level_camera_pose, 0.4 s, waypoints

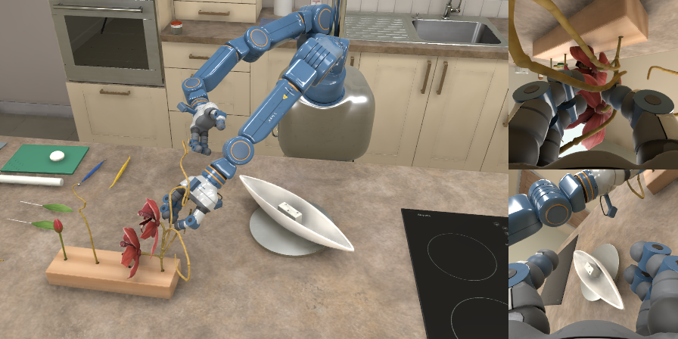R -115 678 1131, 29 18 -94, -57 82 -2, 70, tips 0 -47 116, 15 45 117, -15 45 117. L -178 734 849, -66 53 -53, 66 6 -75, 15, tips 0 20 115, 15 -17 117, -15 -18 116. Camera 871, 0 57 82, 100 -1 0
R471669533529518406443582498070t500500500i500500500m500500500 L456683462434553447566506425015t500500500i500500500m500500500

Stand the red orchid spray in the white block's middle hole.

L455686457434553447566507425015t500500501i500499500m500500501
